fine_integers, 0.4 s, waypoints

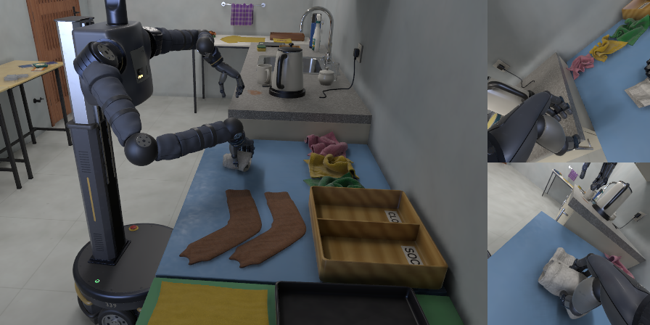R 494 -59 31, 1 13 -99, 12 98 13, 29, tips 16 30 122, 21 72 125, 4 76 124, -13 76 121, -27 77 109. L 415 223 206, 0 1 -100, -98 -18 0, 40, tips 15 -19 125, 21 -74 125, 4 -74 126, -12 -75 122, -27 -77 109. Base. Camera 697 -1381 670, -12 89 -43, 99 15 2
49368,-5943,3074,1924,31226,2030,2906,1602,3014,12192,2096,7230,12453,414,7611,12426,-1273,7581,12128,-2744,7739,10926,41456,22297,20564,-24089,20133,86,4036,1488,-1913,12452,2083,-7450,12522,370,-7449,12562,-1239,-7469,12168,-2749,-7666,10936,0,0,0

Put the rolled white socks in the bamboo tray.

49479,-5321,3474,1835,31307,1332,237,1582,3916,12041,2098,6189,12310,417,6718,12330,-1272,6600,12126,-2743,6945,10921,41467,22257,20569,-24089,20136,84,4046,1499,-1904,12454,2080,-7456,12519,373,-7455,12558,-1254,-7497,12163,-2745,-7684,10935,0,0,1
